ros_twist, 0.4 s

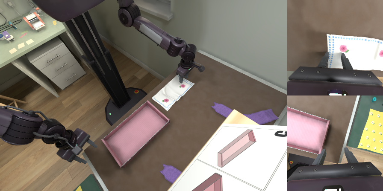R 405 -367 146, 26 0 -97, 34 -94 9, 61. L 413 288 42, -1 -1 -100, 1 -100 1, 40. Base. Camera 696 -196 736, -46 28 -84, 68 72 -14

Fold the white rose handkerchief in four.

right_twist: {linear: {x: 0.000, y: 0.000, z: 0.000}, angular: {x: 0.00, y: 0.00, z: 0.00}}
right_gripper: {position: 0.061}
left_twist: {linear: {x: 0.001, y: -0.001, z: -0.037}, angular: {x: 0.00, y: 0.00, z: 0.00}}
left_gripper: {position: 0.040}
cmd_vel: {linear: {x: 0.000, y: 0.000}, angular: {z: 0.000}}
